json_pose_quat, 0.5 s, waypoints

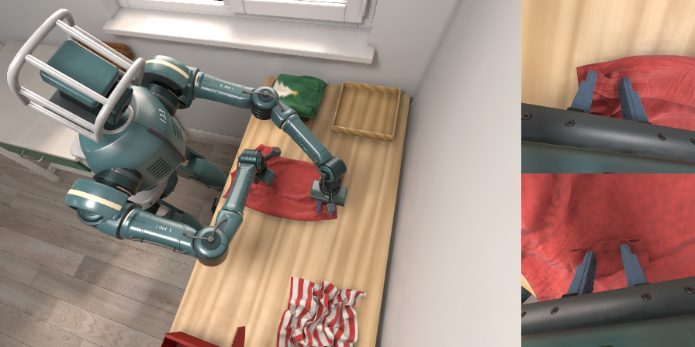R 369 90 24, 6 12 -99, 92 -39 1, 35. L 606 27 27, 0 -30 -95, -100 1 -1, 32. Base. Camera 627 -311 1045, -25 37 -89, 94 29 -14
{"right": {"position": [0.369, 0.090, 0.024], "rotation": [0.034, -0.831, -0.552, -0.058], "gripper": 0.035}, "left": {"position": [0.606, 0.027, 0.027], "rotation": [0.105, 0.694, -0.704, 0.110], "gripper": 0.032}, "base": [0.000, 0.000, 0.000]}

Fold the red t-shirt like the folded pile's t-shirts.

{"right": {"position": [0.369, 0.090, 0.019], "gripper": 0.031}, "left": {"position": [0.606, 0.027, 0.023], "gripper": 0.029}}
